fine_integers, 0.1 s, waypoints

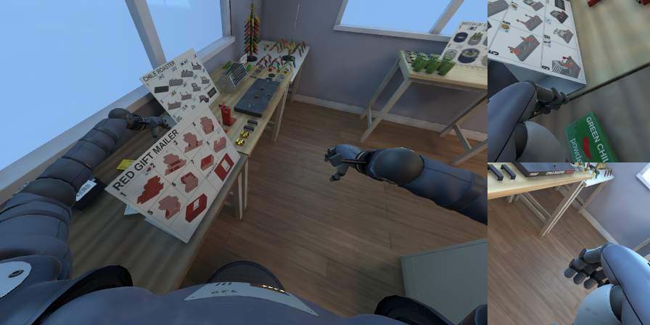R 470 -256 964, 11 5 -99, 99 -1 11, 60, tips 15 10 124, 21 85 125, 4 85 125, -13 85 122, -27 87 109. L 673 444 864, 7 -3 -100, -99 10 -7, 96, tips 15 12 123, 21 -105 125, 4 -106 125, -12 -107 122, -28 -104 102. Base. Head 5 52. Camera 125 6 1404, 61 5 -79, 9 -100 0
47000,-25623,96360,21997,21767,1718,5967,1464,992,12431,2091,8463,12508,393,8453,12524,-1276,8511,12183,-2747,8667,10929,67334,44387,86428,-20882,23020,-1094,9600,1488,1185,12310,2135,-10454,12464,361,-10570,12542,-1249,-10682,12181,-2812,-10432,10196,0,0,0,879,9059

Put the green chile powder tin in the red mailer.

47011,-25606,96297,21921,21933,1648,5901,1466,1020,12434,2094,8413,12509,380,8351,12462,-1274,8526,12184,-2746,8664,10931,67117,44569,82228,-20927,22982,-1095,9600,1498,1195,12332,2134,-10616,12482,366,-10588,12540,-1244,-10725,12187,-2793,-10376,10264,-1,0,3,796,8923
